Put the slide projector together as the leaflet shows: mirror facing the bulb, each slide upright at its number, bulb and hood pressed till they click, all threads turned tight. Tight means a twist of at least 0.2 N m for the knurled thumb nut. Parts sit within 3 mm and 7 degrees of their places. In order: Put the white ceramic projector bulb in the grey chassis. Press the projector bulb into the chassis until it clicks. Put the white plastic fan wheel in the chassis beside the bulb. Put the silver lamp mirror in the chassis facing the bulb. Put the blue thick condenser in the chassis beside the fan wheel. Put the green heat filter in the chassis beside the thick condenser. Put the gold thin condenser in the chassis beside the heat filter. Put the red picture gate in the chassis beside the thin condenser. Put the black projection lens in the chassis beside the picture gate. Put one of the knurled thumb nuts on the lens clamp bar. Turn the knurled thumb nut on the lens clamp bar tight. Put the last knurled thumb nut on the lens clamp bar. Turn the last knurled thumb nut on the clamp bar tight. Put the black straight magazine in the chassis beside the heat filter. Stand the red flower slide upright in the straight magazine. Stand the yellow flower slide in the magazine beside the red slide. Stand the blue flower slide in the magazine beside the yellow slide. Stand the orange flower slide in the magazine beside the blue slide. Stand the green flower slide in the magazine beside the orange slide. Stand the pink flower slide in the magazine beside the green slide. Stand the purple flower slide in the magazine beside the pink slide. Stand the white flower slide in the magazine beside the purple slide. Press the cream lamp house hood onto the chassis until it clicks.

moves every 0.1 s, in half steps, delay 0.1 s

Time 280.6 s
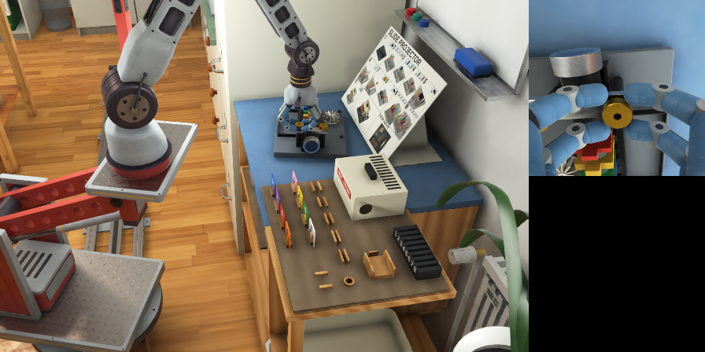C538 R522710579500600500400500502012t518486631i518514630m482514631r482486631e468572559

R500500500500476500500
hold
hold
R500500500500506500500t500503500i500497500m500496500r500504500
R500500500500512500500t500505500i500495500m500495500r500505500
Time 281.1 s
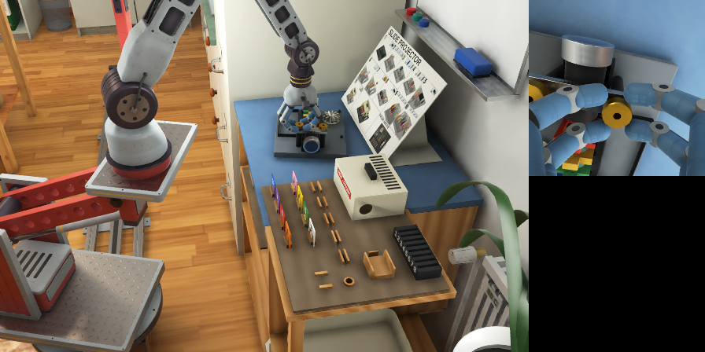C538 R522710579500600500401500484011t518486631i518513630m482514631r482487631e468572559

R500500500500514500500m500495500r500505500
R500500500500514500500t500504500i500495500m500495500r500505500
R500500500500514500500t500504500i500495500m500495500r500505500
R500500500500522500500t500504500i500495500m500495500r500505500
R500500498500558500500t500504500m500500499
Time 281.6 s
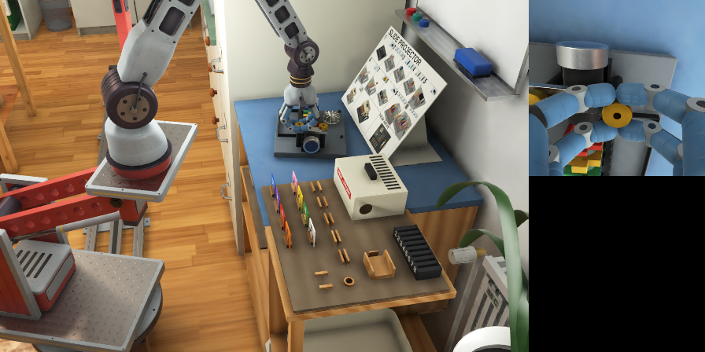C538 R522710579500600500400500496000t518492631i518507631m482508632r482493631e468572559

R500500498500596502500t500502498i500496498m500495497r500504497
R500500500500614502500t500504497i500493496m500491495r500507495
R500500500500618502500t500505496i500490494m500488494r500509494
R500500500500618500500
R500500498500618500500
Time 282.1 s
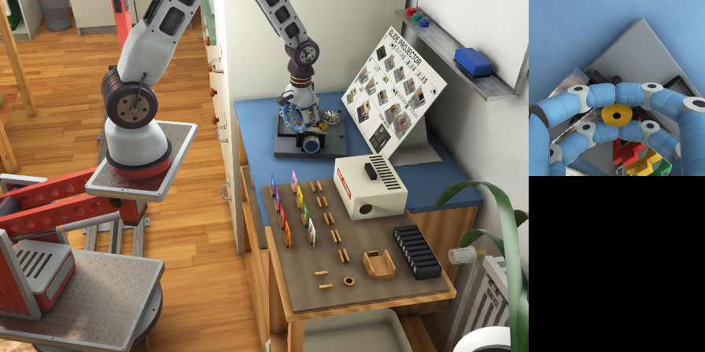C538 R522710579500600500445500584000t518494630i518505631m482506631r482495630e468572559

R500500498500618500500
R500500498500618502500
R500500500502618502500
R500500500502620500500
R500500498500620500500
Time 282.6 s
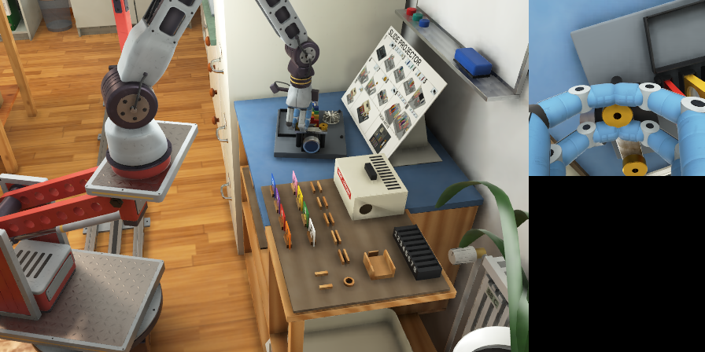C538 R522710579500600500550500587000t518495630i518503630m482506631r482495630e468572559

R500500498500618502500
R502500500500618502500
R502500500500618500500
R500500498500618500500
R500500498502618500500
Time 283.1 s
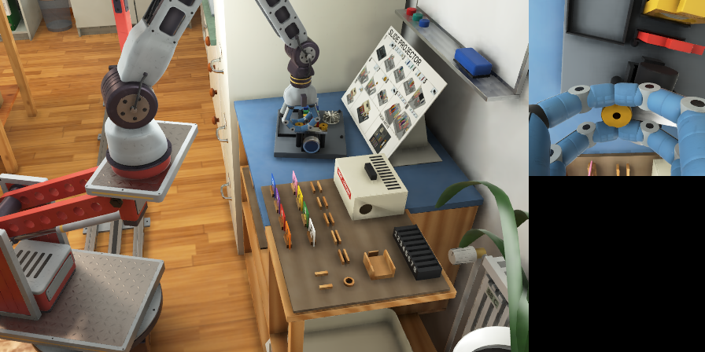C538 R522710579500600500600500506000t518494630i518503630m482506631r482495630e469572559

R500500498502620500500t500505497
R500500498500620502500
R500500498500618502500
R500500498500618500500r500509495
R500500500500618500500
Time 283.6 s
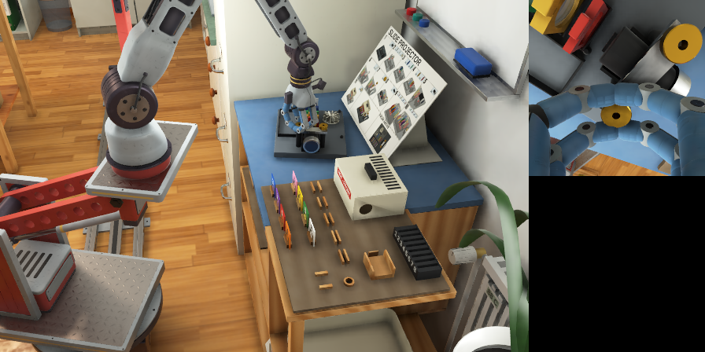C538 R522710579500600500550500413000t518494630i518503630m482506631r482495630e469572559

R500500500500618502500
R500500498502618500500
R500500498500618500500
R500500500500618500500
R502500500500612502500
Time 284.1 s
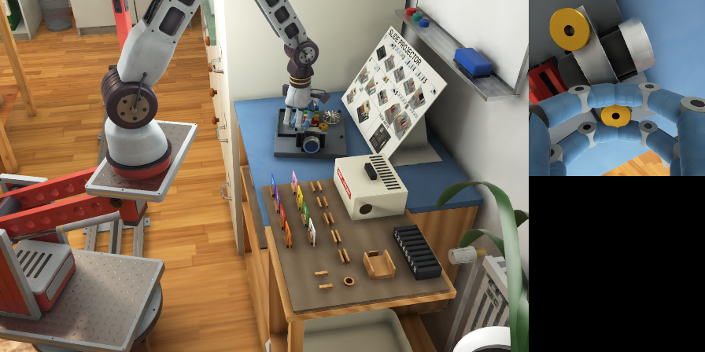C538 R522710579500600500446500416000t518494630i518503630m482505631r482496630e468572559

R502500500500570500500
R500500500500526500500
hold
Rt500504497i500494496m500492495r500507495
R502500498500492500500
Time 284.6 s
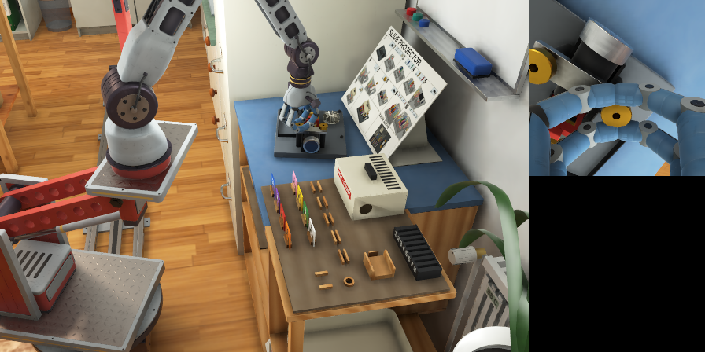C538 R522710579500600500416500446000t518495630i518503630m482505631r482496631e468572559

R502500498500454500500t500501499i500498498m500496497r500504497
R500500500500412500500t500496500i500505500m500503499r500496499
R500500500500390500500t500492501i500510501m500509500r500491500
R500498500500386500500t500492501i500510501
R500498498500386498500t500494501i500509501m500508501r500492501
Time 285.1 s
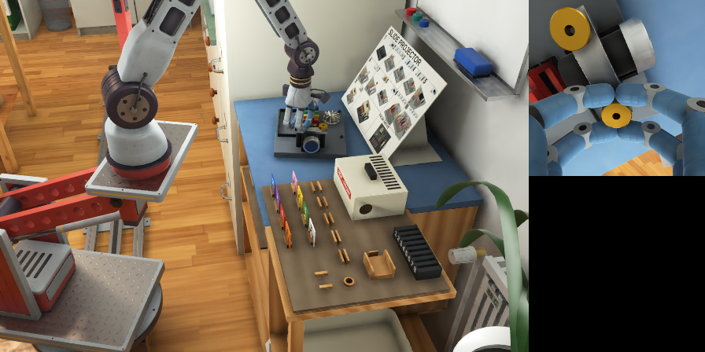C538 R522710579500600500465500406004t518489631i518509630m482509630r482490630e469572559

R500500500500388498500t500498500i500504500r500496500
R500500500500388500500i500501500m500501500r500499500
R502500500500388500500
R500500500500388500500
R500500500500388500500
